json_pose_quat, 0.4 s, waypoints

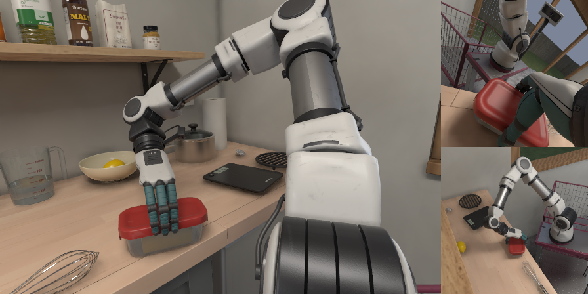R 498 -354 973, -5 13 -99, -38 92 14, 96, tips 15 -14 122, 21 100 125, 4 99 125, -12 98 121. Camera 364 114 1239, 4 -97 -26, -100 -4 -3
{"arm": {"position": [0.498, -0.354, 0.973], "rotation": [0.011, 0.192, -0.979, -0.067], "gripper": 0.096, "thumb": [0.015, -0.014, 0.122], "index": [0.021, 0.100, 0.125], "middle": [0.004, 0.099, 0.125], "ring": [-0.012, 0.098, 0.121]}}

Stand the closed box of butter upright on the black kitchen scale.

{"arm": {"position": [0.497, -0.354, 0.978], "rotation": [0.010, 0.192, -0.979, -0.067], "gripper": 0.079, "thumb": [0.016, 0.018, 0.126], "index": [0.021, 0.081, 0.127], "middle": [0.004, 0.089, 0.125], "ring": [-0.012, 0.096, 0.121]}}
